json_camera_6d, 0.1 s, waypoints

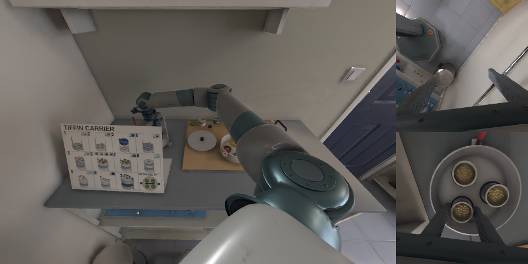R -245 51 789, 0 75 66, 39 -61 69, 58. L -497 443 -102, 0 75 66, -71 46 -53, 128. Base. Head -45 41. Camera 1459, 0 -75 -66
{"right": {"position": [-0.245, 0.051, 0.789], "rotation": [-0.919, -0.262, 0.296, 0.395, -0.605, 0.691], "gripper": 0.058}, "left": {"position": [-0.497, 0.443, -0.102], "rotation": [0.702, 0.471, -0.534, -0.712, 0.465, -0.527], "gripper": 0.128}, "base": [0.000, 0.000, 0.000], "head": [-0.778, 0.722]}

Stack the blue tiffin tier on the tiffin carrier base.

{"right": {"position": [-0.244, 0.026, 0.768], "rotation": [-0.921, -0.259, 0.291, 0.389, -0.610, 0.690], "gripper": 0.058}, "left": {"position": [-0.496, 0.442, -0.102], "rotation": [0.702, 0.472, -0.533, -0.712, 0.464, -0.527], "gripper": 0.128}, "base": [0.000, 0.000, 0.000], "head": [-0.765, 0.720]}
